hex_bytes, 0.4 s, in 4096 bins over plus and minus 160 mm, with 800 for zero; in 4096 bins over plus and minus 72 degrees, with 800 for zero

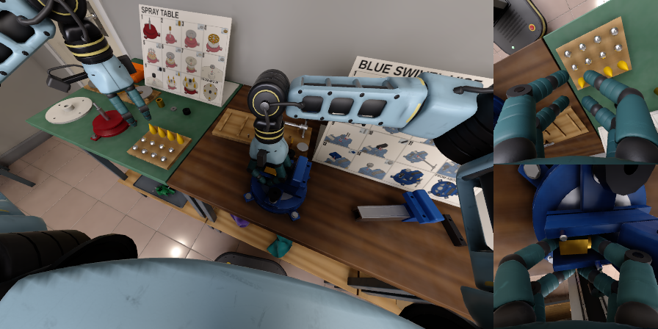R 60 386 220, 9 98 -19, 90 -16 -41, 30, tips 18 -25 131, 19 21 130, -19 9 126, -19 -8 126. L -276 275 335, 0 100 0, -66 0 75, 16, tips 19 17 131, 19 -16 131, -19 -16 131, -19 16 131. Base. Camera 456, 0 83 56, 100 0 0

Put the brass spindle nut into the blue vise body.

8047F77FC7F58007F999C8007F880D8008647FE8008B18398006F4843800800800800800800DB3800800800800800800800800800800800800800800800
